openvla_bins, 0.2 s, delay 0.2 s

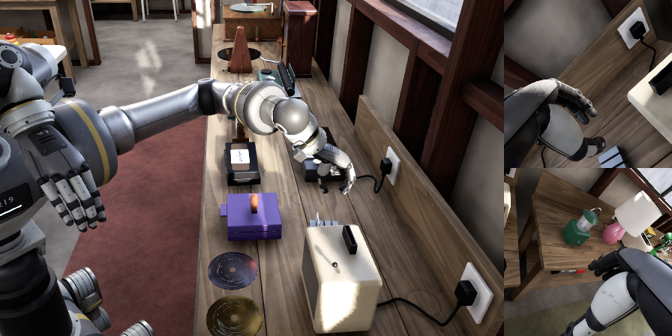R -246 49 581, -1 84 55, 75 37 -55, 81, tips 13 -10 103, 18 89 104, 3 90 105, -11 90 102, -24 88 86. L 184 47 916, 4 84 54, -100 3 2, 25, tips 13 -21 104, 20 -59 105, 5 -58 105, -8 -34 55, -18 -33 50. Camera 1601, 1 -84 -55

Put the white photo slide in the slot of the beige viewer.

128 128 128 128 128 128 255 128 128 128 128 128 128 128 128 128 128 128 128 128 128 128 126 140 160 129 134 128 79 128 128 128 128 128 128 128 128 128 128 128 128 128 128 128
